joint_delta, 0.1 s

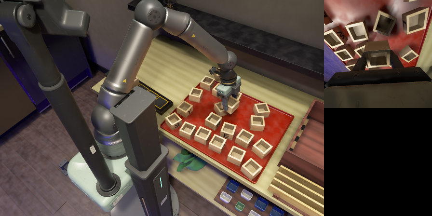R joints 90 38 -34 106 14 37 -122, -230 -448 908, -21 2 -98, -12 -99 1, 57. Torso joints 525. Base. Camera -509 296 1795, 44 -47 -76, -78 -62 -7

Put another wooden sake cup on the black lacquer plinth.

R428473478568503476532490 B500500500
